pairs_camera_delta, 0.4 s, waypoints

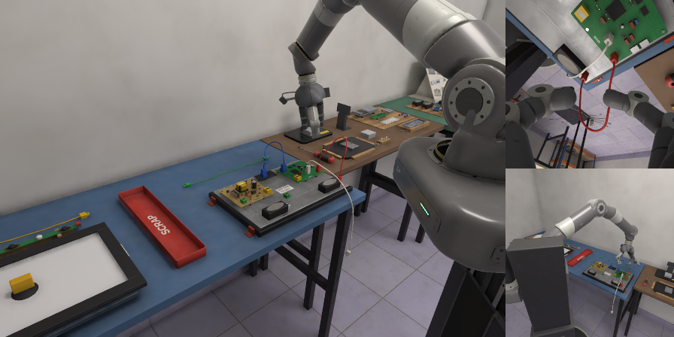R 216 -114 1206, 19 94 27, 10 -30 95, 29, tips 0 -27 157, 30 125 157, 0 25 160, -30 125 157. Base. Camera 1447, 3 -89 -46

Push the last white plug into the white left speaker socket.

position x=+46 y=+17 z=-54 rotation rx=-4.2 ry=-44.6 rz=-10.3 grip=-1 thumb thumb_x=+0 thumb_y=+0 thumb_z=+0 index index_x=+0 index_y=+1 index_z=+0 middle middle_x=+0 middle_y=+0 middle_z=+0 ring ring_x=+0 ring_y=+0 ring_z=+0 | base forward=+0 left=+0 turn_left=+0.0
